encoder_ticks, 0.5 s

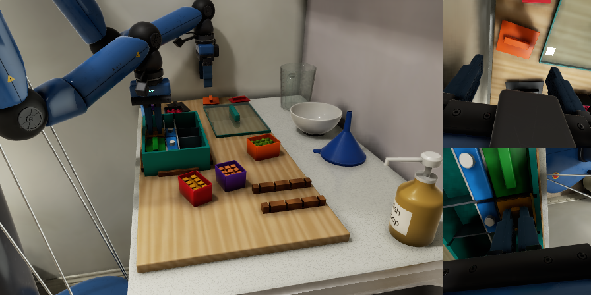R joints -42 2 110 0 -112 -48, 347 24 83, 0 0 -100, -100 0 0, 10. L joints 18 20 90 0 -110 -18, 529 357 107, 0 0 -100, 0 -100 0, 94. Torso joints 831. Base. Camera 369 -827 445, 16 88 -45, 98 -18 -2
1572,2070,3297,2049,777,1498,10,2247,2277,3071,2048,796,1849,94,831,0,0,2048

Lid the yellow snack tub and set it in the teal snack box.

1571,2070,3289,2047,785,1499,21,2247,2277,3070,2048,797,1849,94,831,0,0,2048
